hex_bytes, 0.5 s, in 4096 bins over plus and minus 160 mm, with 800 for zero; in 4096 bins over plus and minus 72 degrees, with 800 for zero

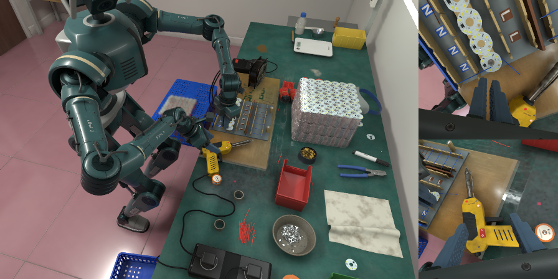R 23 767 693, 60 78 20, 31 1 -95, 62. L 73 817 843, -3 100 -1, 56 1 -83, 6. Base. Camera 868, 1 73 68, 100 -1 0

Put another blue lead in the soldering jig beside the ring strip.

8008008008008008006E887393C8107E680F44BECD800800800
